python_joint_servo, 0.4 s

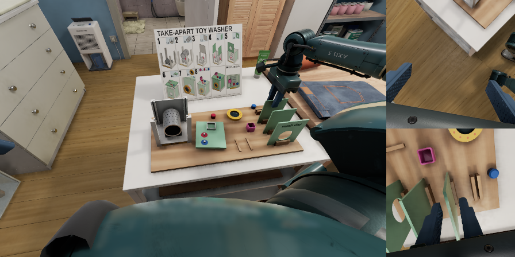R joints 81 88 -88 92 -90 84 -65, 375 -533 125, -2 0 -100, 94 -35 -2, 26. L joints 129 53 -104 119 -69 74 -16, 412 154 339, 26 -25 -93, -96 -19 -22, 110. Torso joints 371. Base. Head -29 49. Camera 97 -38 524, 58 -32 -75, -48 -88 0
right.servo_j([1.411, 1.533, -1.532, 1.611, -1.575, 1.471, -1.137])
right.gripper.move(0.026)
left.servo_j([2.259, 0.931, -1.821, 2.071, -1.199, 1.300, -0.283])
left.gripper.move(0.110)
torso.move(0.371)
base.move(0.000, 0.000, 0.000)
head.move(-0.505, 0.854)

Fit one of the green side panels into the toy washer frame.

right.servo_j([1.388, 1.530, -1.545, 1.608, -1.578, 1.435, -1.137])
